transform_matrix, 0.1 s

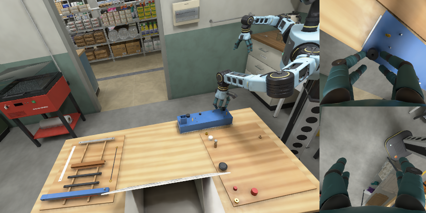R 362 -340 239, 0 0 -100, -87 50 0, 112, tips 19 -66 131, 19 66 131, -19 66 131, -19 -66 131. L 433 291 83, 0 1 -100, 44 90 0, 29, tips 19 23 131, 19 -22 131, -19 -22 131, -19 22 131. Base. Camera 361 1186 770, 41 -69 -60, -90 -41 -14
right matrix: -0.499 -0.866 -0.004 0.362 -0.866 0.499 0.001 -0.340 0.001 0.004 -1.000 0.239; gripper: 0.112; thumb: 0.019 -0.066 0.131; index: 0.019 0.066 0.131; middle: -0.019 0.066 0.131; ring: -0.019 -0.066 0.131
left matrix: -0.899 0.437 -0.001 0.433 0.437 0.899 0.006 0.291 0.004 0.005 -1.000 0.083; gripper: 0.029; thumb: 0.019 0.023 0.131; index: 0.019 -0.022 0.131; middle: -0.019 -0.022 0.131; ring: -0.019 0.022 0.131
base: 0.000 0.000 0.000

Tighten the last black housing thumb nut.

left matrix: -0.974 -0.226 0.004 0.435 -0.226 0.974 0.005 0.303 -0.004 0.004 -1.000 0.084
